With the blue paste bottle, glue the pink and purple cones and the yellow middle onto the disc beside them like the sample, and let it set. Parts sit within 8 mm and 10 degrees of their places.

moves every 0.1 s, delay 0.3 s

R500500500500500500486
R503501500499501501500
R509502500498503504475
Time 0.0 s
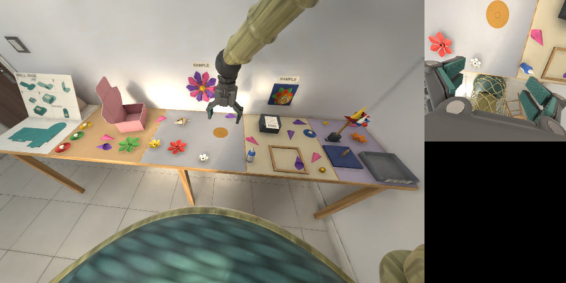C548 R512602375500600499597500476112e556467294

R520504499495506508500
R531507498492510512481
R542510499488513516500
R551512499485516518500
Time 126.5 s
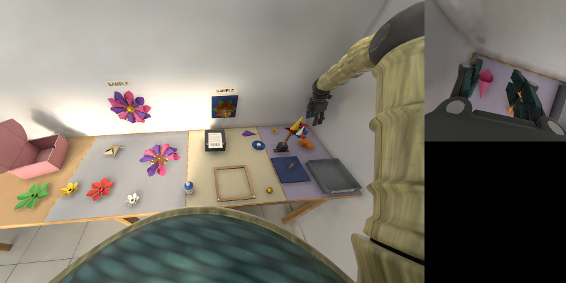C548 R656643422533594503511499401060e595519331

hold
hold
R499500500
hold
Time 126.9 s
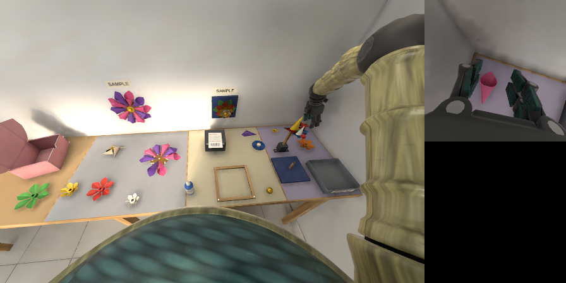C548 R656648424534594503511499401060e595523333

R499500500
R498500501
hold
R499500500
hold
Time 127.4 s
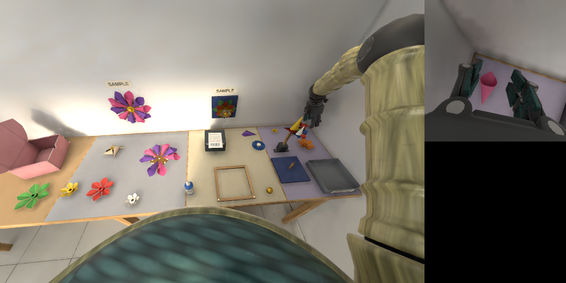C548 R656648424534594503511500401060e595523333

hold
R499505501
R499511503e503508502
R499517504e503513505
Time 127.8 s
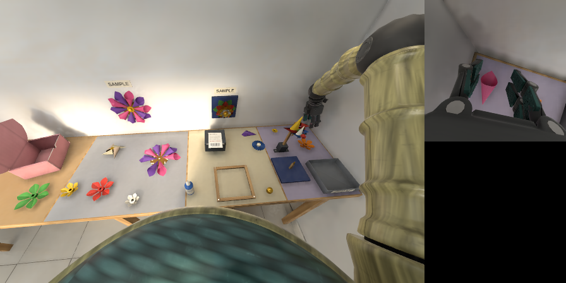C548 R656648424534594503511500401060e595523334

R501519503501500499500e501513505
R500519501
R499515500
R500509500500500500500
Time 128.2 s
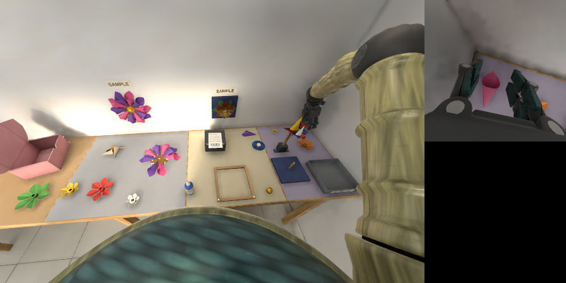C548 R656654425534594503511500401060e595527335

R500506500
hold
hold
R499499500500500500483
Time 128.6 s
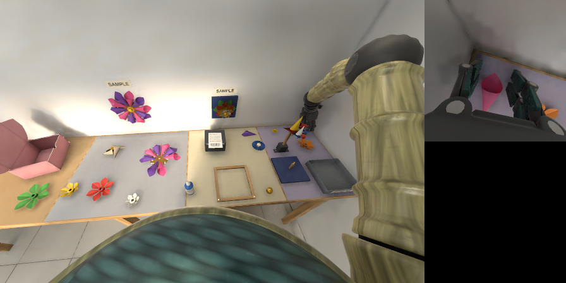C548 R656660425534594504511500401060e596531337

hold
hold
hold
hold
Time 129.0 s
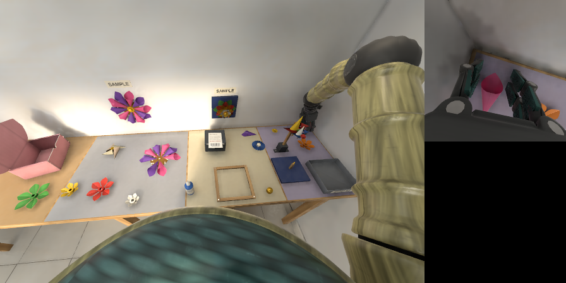C548 R656661425534594504511500401051e596532337

R500500499500500500497
hold
hold
R500500500
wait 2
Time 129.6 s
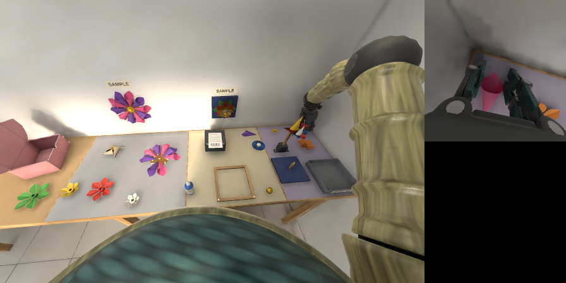C548 R656661425534594504511500401045e596532337

hold
hold
R501500500
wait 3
R499496500
R499491500
R498481498
R496474496500499500500
